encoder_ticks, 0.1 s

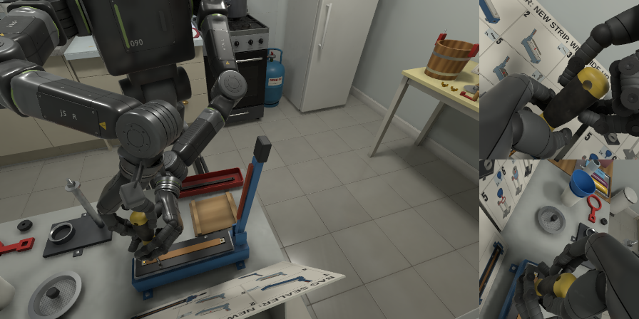R joints 87 20 -96 61 79 -107 155, 554 -210 252, 9 14 -99, -41 -90 -16, 25, tips 15 26 124, 24 64 125, 6 67 125, -10 42 56, -22 42 51. L joints 50 -8 -87 53 134 37 10, 563 -233 194, 40 -90 -18, -92 -40 0, 9, tips 15 -35 124, 23 -58 126, 6 -58 125, -10 -40 66, -21 -39 60. Torso joints 399. Base. Camera 877 -176 659, -63 38 -68, 52 85 -1
3040,2278,950,2743,2942,833,3812,25,15,26,124,24,64,125,6,67,125,-10,42,56,-22,42,51,2614,1960,1055,2655,3568,2469,2167,9,15,-35,124,23,-58,126,6,-58,125,-10,-40,66,-21,-39,60,399,0,0,2048

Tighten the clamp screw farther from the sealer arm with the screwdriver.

3040,2277,951,2740,2942,833,3810,10,17,46,119,23,57,122,5,55,121,-10,42,56,-21,42,51,2615,1960,1056,2658,3573,2469,2162,8,15,-34,125,23,-58,126,6,-59,125,-10,-40,66,-22,-39,60,399,0,0,2048
